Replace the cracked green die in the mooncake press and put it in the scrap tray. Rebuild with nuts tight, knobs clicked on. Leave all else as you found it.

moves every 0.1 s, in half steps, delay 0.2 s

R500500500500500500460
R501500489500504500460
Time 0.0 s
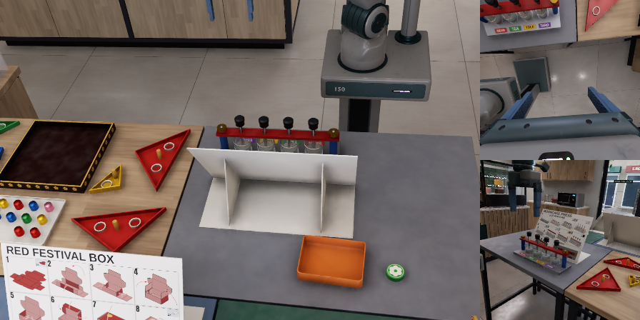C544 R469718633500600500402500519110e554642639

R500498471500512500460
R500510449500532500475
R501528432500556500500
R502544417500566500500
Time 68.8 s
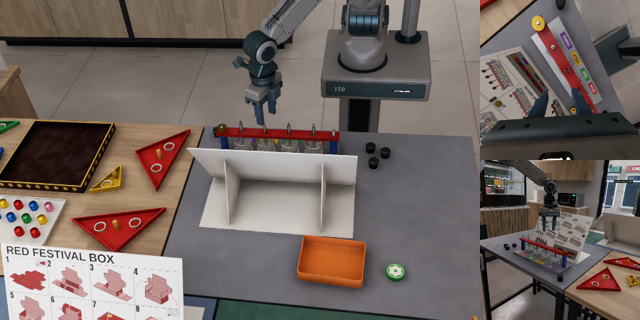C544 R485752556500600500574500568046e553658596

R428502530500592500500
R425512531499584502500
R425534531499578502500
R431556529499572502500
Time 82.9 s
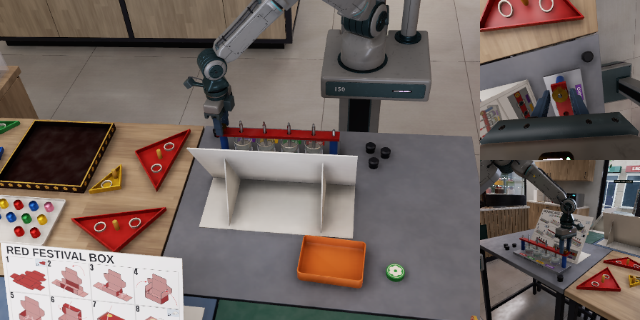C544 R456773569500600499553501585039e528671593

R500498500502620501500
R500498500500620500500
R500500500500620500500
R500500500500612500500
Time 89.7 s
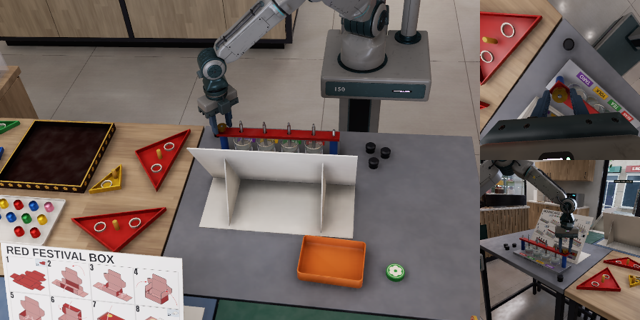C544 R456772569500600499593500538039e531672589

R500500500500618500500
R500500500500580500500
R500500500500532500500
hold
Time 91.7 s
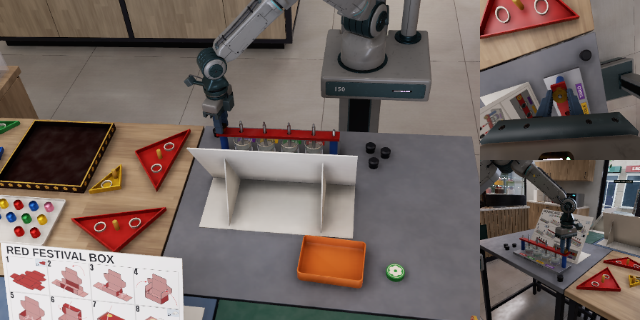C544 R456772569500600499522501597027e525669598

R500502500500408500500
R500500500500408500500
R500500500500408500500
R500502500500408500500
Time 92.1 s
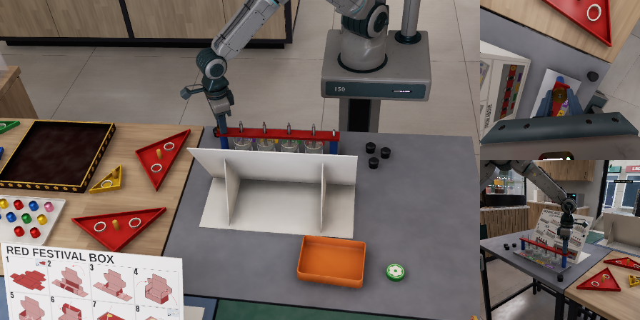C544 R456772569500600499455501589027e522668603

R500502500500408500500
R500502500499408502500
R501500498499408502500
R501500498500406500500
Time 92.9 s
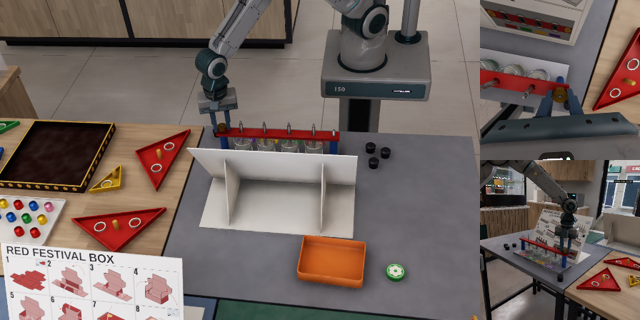C544 R455772569500600500404500473027e515667613

R500502500498408499500
R501502498500408500500
R501500498500408500500
R501500498498408499500
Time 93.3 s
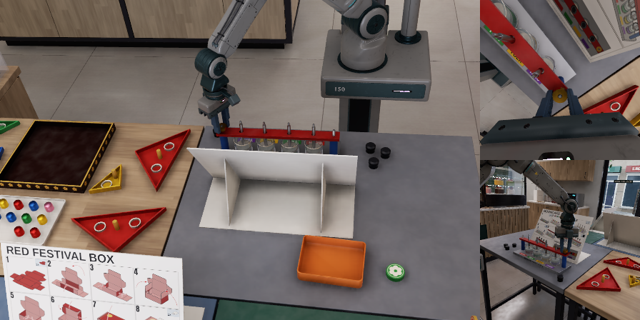C544 R455772569500600500443500418027e511668618

R500500500498408499500
R500500500498432499500
R500500500498468499500
hold
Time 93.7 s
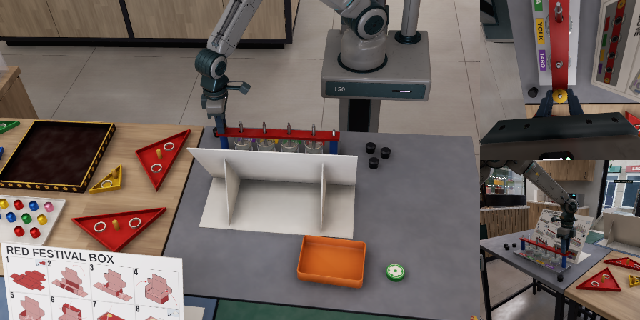C544 R455772569500600500506500400027e508670623

hold
R503500499500550500512
R503502499500600500500
R503502499500620500500
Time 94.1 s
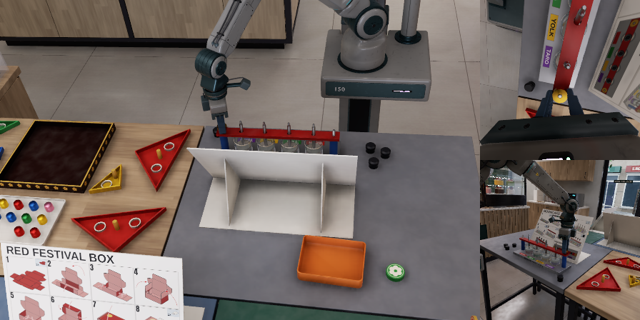C544 R455772569500600500510500400027e509669622

R502500501500622500500
R500500500500620500500
R501500498500620500500
R500500500500620500500
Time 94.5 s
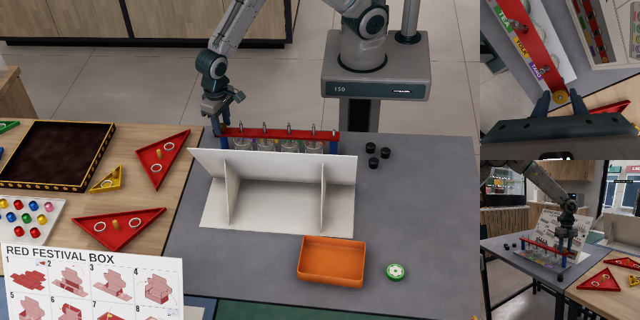C544 R456772569500600500429500429039e514668615

R502500501500620500500
R502500501500620500500
R500500500501620498500
R500500500501620498500
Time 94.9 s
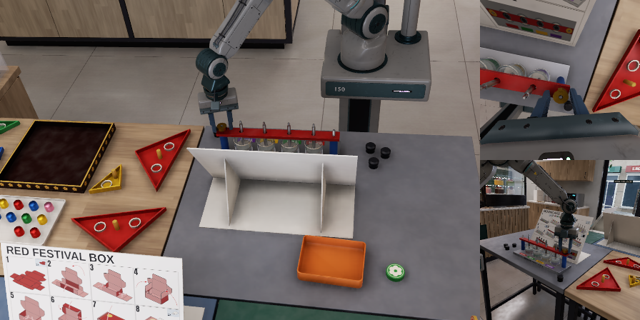C544 R456772569500600499401500511039e518667609

R500500500502620501500
R500500500502620501500
R500500500500620500500
R500500500500622500500
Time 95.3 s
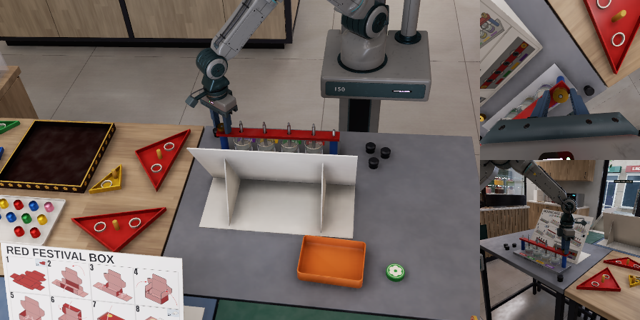C544 R456772569500600500446500584039e523668602

R500500500500622500500
R500500500500620500500
R499500502500620500500
R500498500500620500500
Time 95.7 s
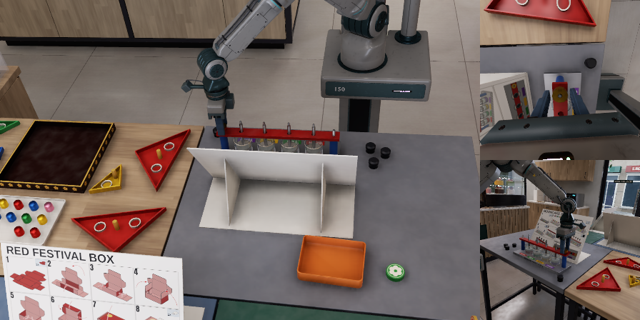C544 R456772569500600499533501594039e527669595

R501498498500620500500
R500500500500620500500
R499500502500620500500
R500500500500620500500
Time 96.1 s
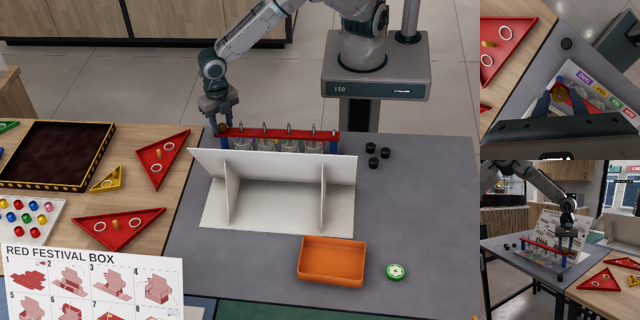C544 R456772569500600499594500533039e531673589

R500500500500612500500
R500500500500570500500
R500500500500526500500
hold
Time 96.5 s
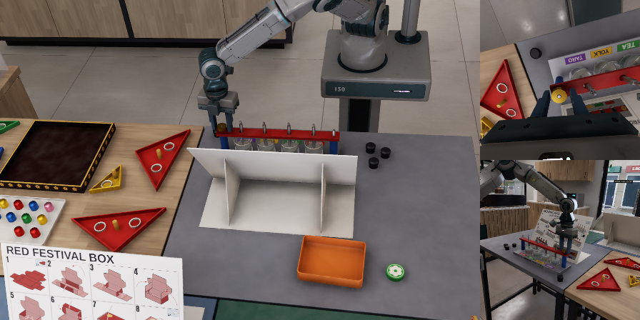C544 R456772569500600499588500453039e534676583

hold
R500500500500492500461
R500500500500460500500
R503500499500426500500
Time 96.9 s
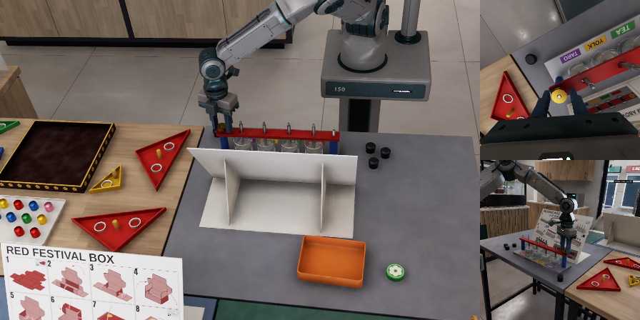C544 R456772569500600499586499449038e534676583

R503500499500412500500
R502500501500408500500
R502500501500406500500
R502500501500406500500
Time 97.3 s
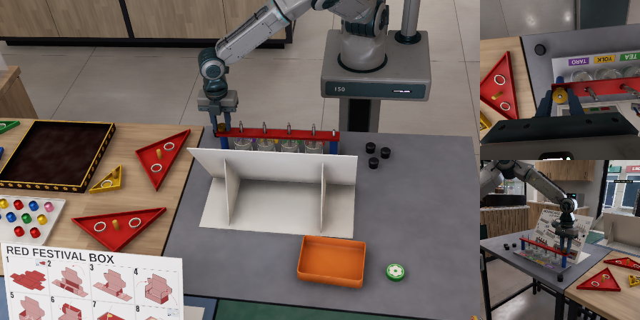C544 R456772569500600499600500499029e532673588

R500500500500406500500
R500500500500406500500
R500502500500408500500
R500502500500408500500
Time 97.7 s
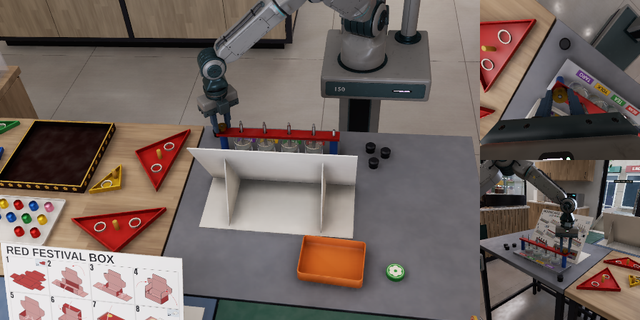C544 R456772569500600500577500563029e528670593

R502502501500408500500
R500500500500408500500
R502500501500408500500
R502500501500408500500
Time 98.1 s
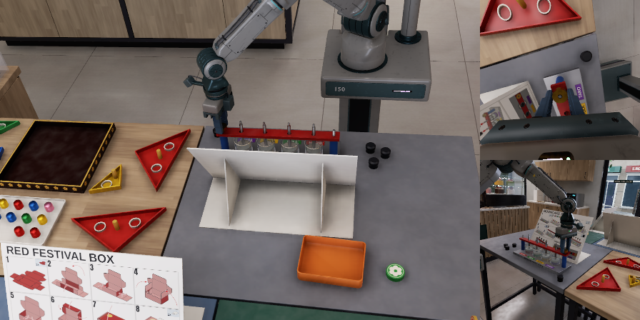C544 R456772569500600500520500598029e525669598

R500500500500408500500
R500500500500406500500
R500502500500406500500
R500502500500408500500
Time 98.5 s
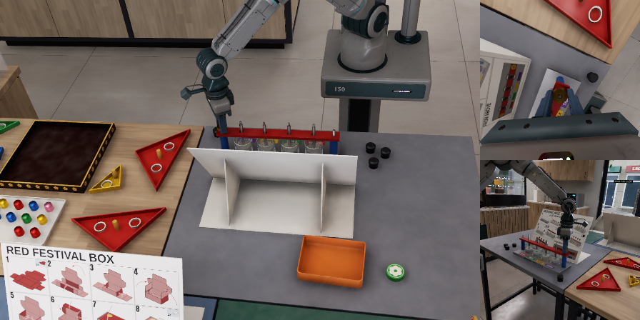C544 R456772569499600499453500588029e522667604

R500502500500408500500
R500502500500408500500
R500502500500408500500
R500502500498408499500
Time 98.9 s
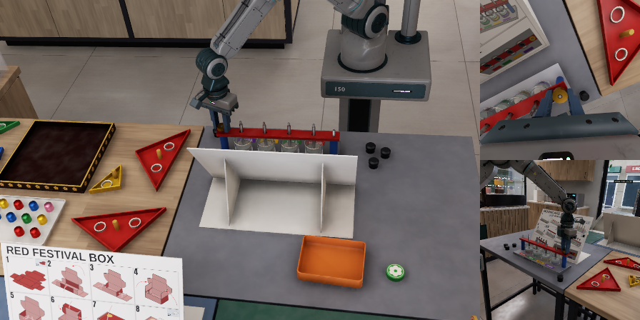C544 R456772569499600499407500538029e518667609

R500500500498408499500
R500500500500408500500
R500500500500408500500
R500502500500408500500
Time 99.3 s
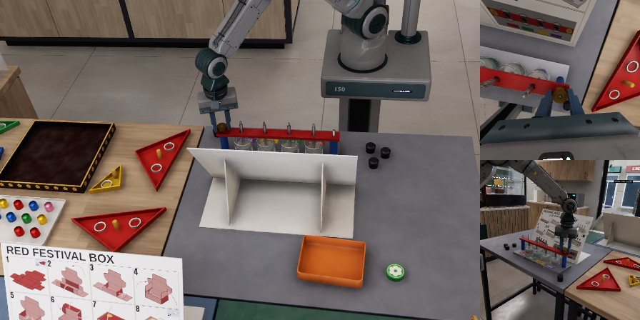C544 R455771569500600499404500470029e515667614

R500500500500408500500
R502500501500408500500
R500500500497408501500
R500500500497406501500
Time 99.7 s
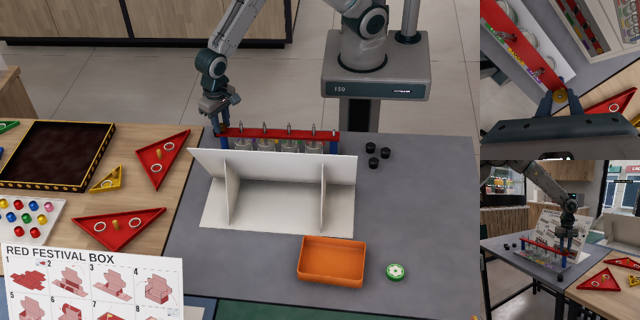C544 R455771569500600500445500416029e511668619

R500500500500410500500
R500500500500440500500
R500500500500476500500
hold
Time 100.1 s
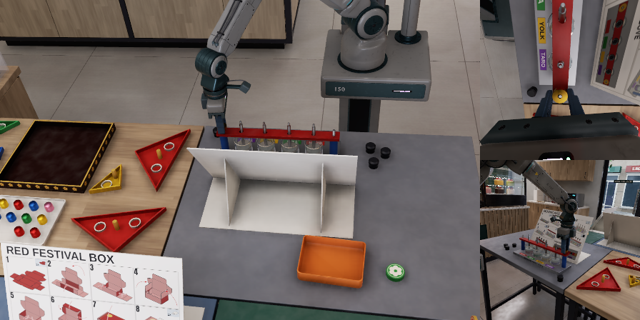C544 R455771569500600500508500400029e508669623

R500500500500500500500
hold
R500498500
R502494501
hold
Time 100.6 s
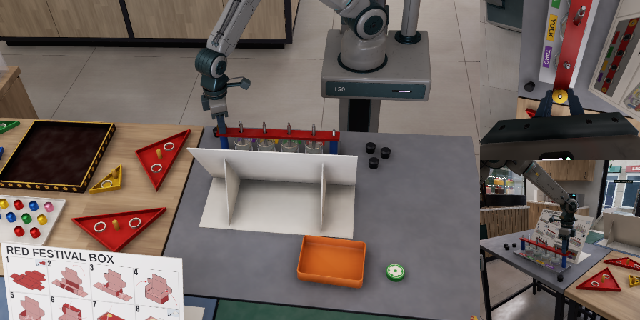C544 R455771569500600500513500401029e508669623

R500496500
hold
hold
R503478499
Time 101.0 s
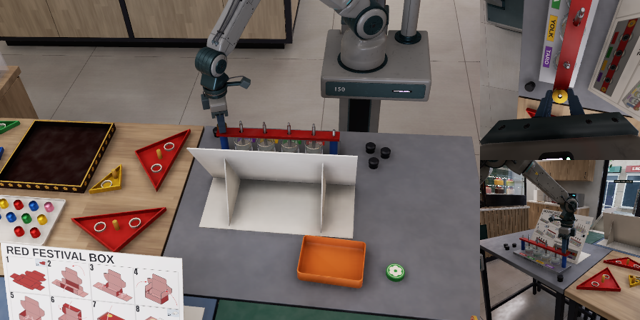C544 R455771569500600500513500401029e508669623

R508458497
R535448488500502500500
R564452477
R588464469502504501500
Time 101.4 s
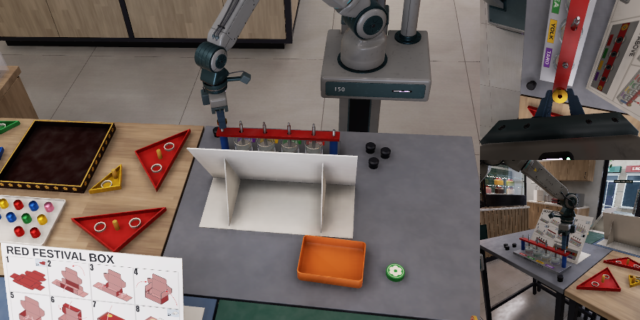C544 R458764568500600499512499401029e512665624

R599478465501506498500
R604488463501508498500
R604494463500510500500
R604498463500510500500
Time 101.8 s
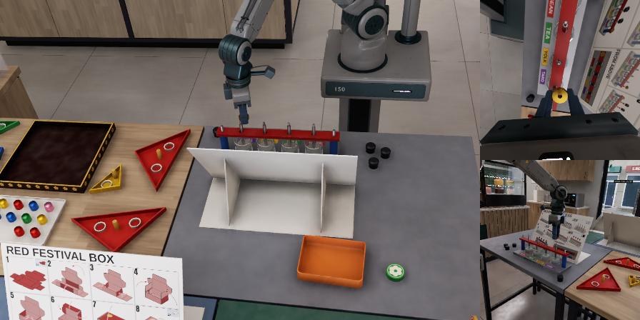C544 R479758561500600500508500400029e524657622

R606500464501510498500
R604502463501508498500
R604504463500508500500
R604508463500508500500
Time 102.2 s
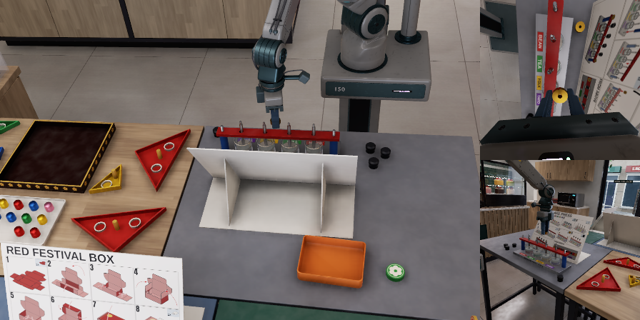C544 R501758553500600500501500400029e534653619

R603514465500508500500
R601520464501508498500
R601526464500510500500
R598538467500510500500
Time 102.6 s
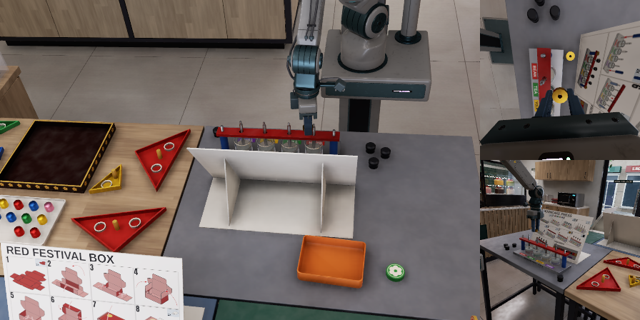C544 R523761545500600500494500400029e541652613

R592550469500508500500
R580564472500508500500
R569576475500508500500
R552590483498506499500
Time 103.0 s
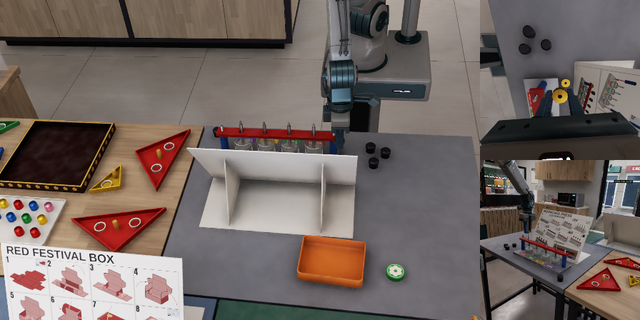C544 R543772538499600500488500401029e545655603

R536596489498506499500
R518586495500504500500
R505568498500502500500
R500544500
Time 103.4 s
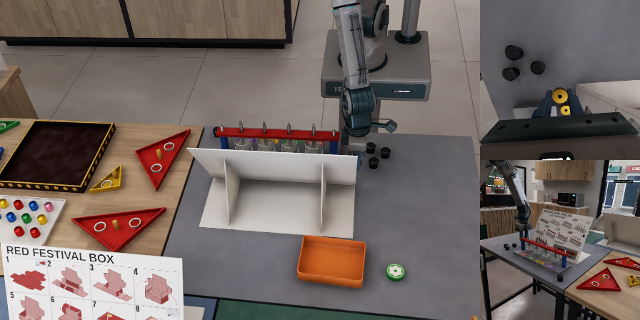C544 R551791535500600500483500401029e546665589

R499526502
hold
R500502500
hold
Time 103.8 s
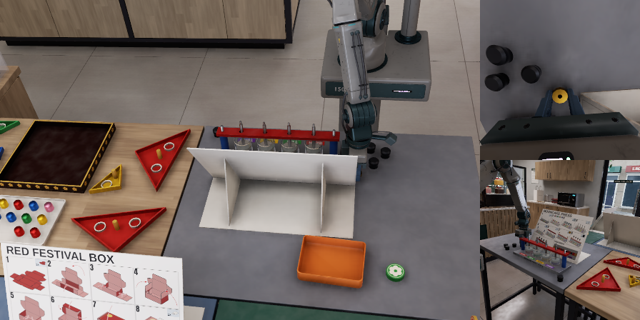C544 R552798535500600500483500401029e546668585

hold
R500500500
hold
hold
hold
R500500500500500500519
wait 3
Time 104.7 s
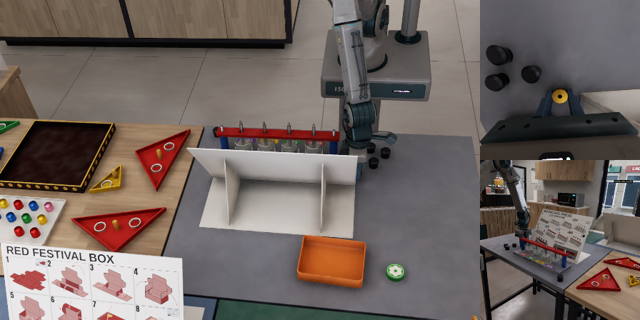C544 R552798535500600500483500401045e546668585

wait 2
R500476500
R498448499
R492420503
R483404507
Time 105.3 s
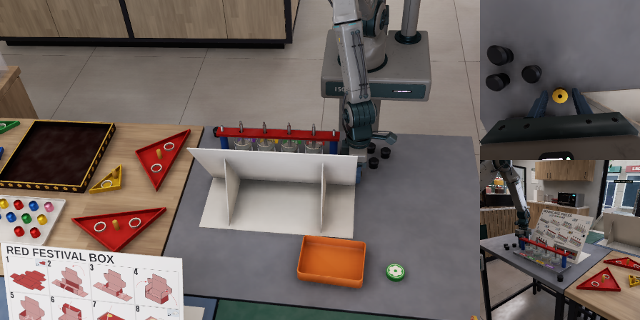C544 R552795535500600500483500401048e546665588

R472400513
R459404520
R443416526
R431428533
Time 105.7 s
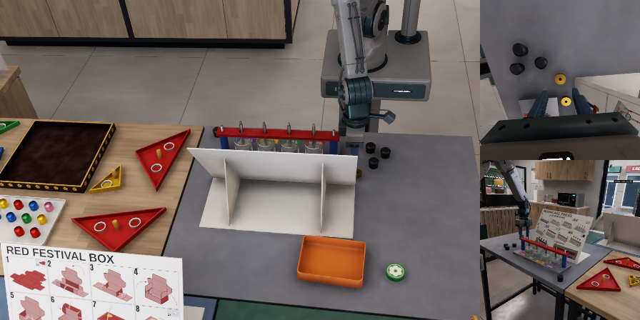C544 R547775537500600500483499401048e547655603

R420444537
R412458540
R406470544
R405480546
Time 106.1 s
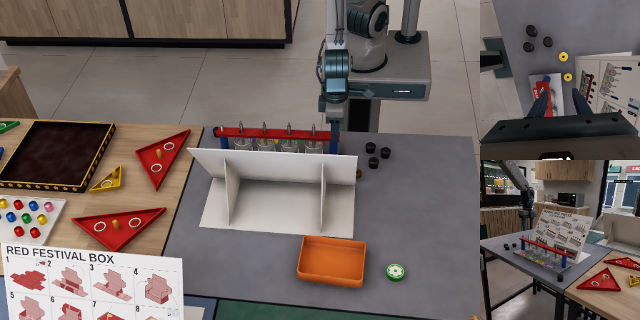C544 R532760545500600500483500401048e545650615

R404490547
R405502546
R410522544
R422542538
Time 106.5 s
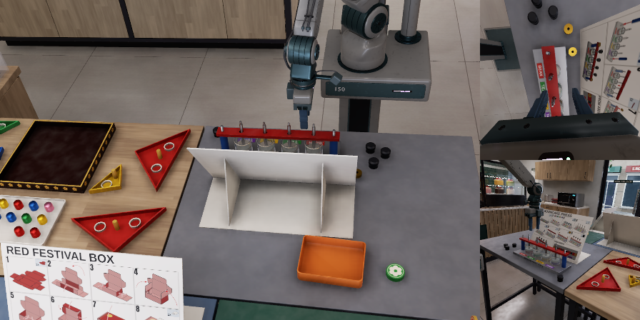C544 R511756555500600500483500401048e540650621

R449550524
R477548511
R494530504
hold
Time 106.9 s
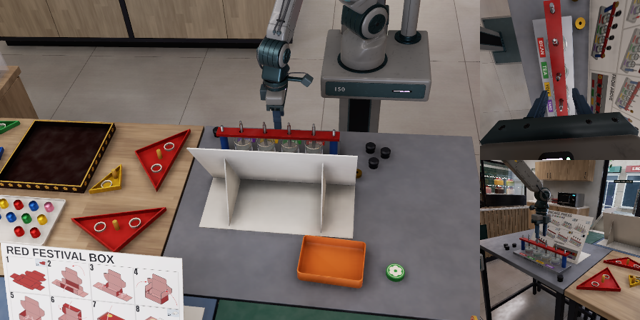C544 R497765561500600500483500401048e532654620

hold
hold
hold
R498520499
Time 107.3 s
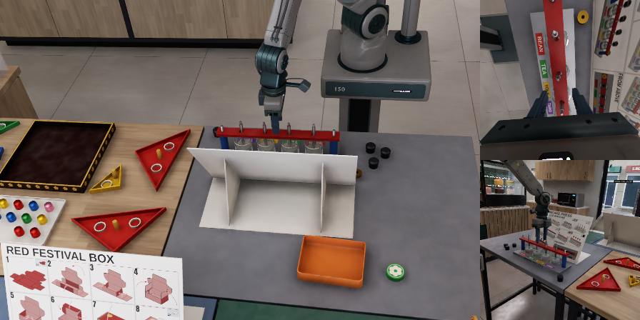C544 R497768561500600500483500401048e532654619

R496538500
R496542500
R497530501
R500516500
